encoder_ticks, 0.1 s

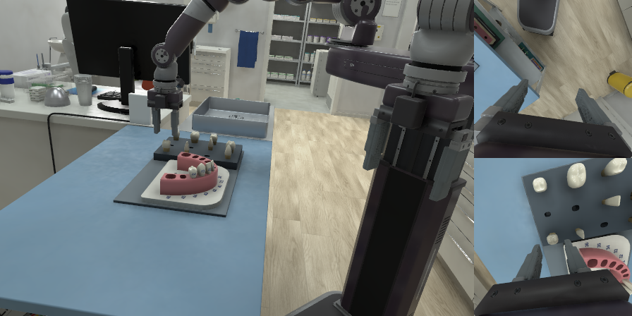R joints 35 78 5 59 0 39 -82, 482 -479 104, -1 1 -100, -74 68 1, 45. L joints 7 26 27 103 0 24 -7, 418 229 251, 0 0 -100, 0 100 0, 94. Torso joints 926. Base. Camera 873 443 439, -54 -75 -39, -82 56 8
2442,2930,2103,2722,2053,2490,1109,45,2123,2348,2353,3222,2049,2317,1972,94,926,0,0,2048

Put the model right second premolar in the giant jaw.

2443,2941,2103,2714,2049,2486,1109,45,2123,2348,2353,3222,2048,2317,1972,94,926,0,0,2048
